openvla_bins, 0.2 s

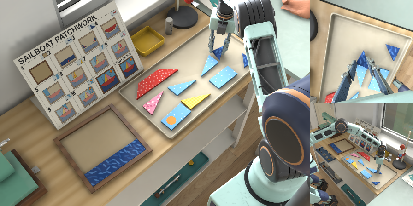R 254 -221 1505, 0 56 83, 96 22 -14, 36. Base. Camera 1177, -1 -56 -83

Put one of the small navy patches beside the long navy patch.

107 144 112 128 117 112 57 128 128 128
